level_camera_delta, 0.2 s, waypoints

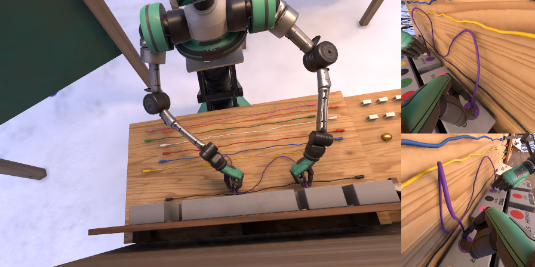R -25 973 102, -4 62 -79, 98 19 10, 3, tips 16 33 124, 16 57 126, 6 45 64, -10 43 57, -21 41 51. L 273 974 118, 29 59 -75, 92 -38 6, 3, tips 15 -32 124, 17 -56 127, 6 -45 63, -10 -43 57, -21 -41 51. Base. Camera 1021, -17 92 36, 98 18 0

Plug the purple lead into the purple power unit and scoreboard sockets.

R500500500500500500497t502509497i502491497m500500500r500500500l500500500 L500500501500500500497t501491497i501510497m500500500r500501499l500500500 B500500500
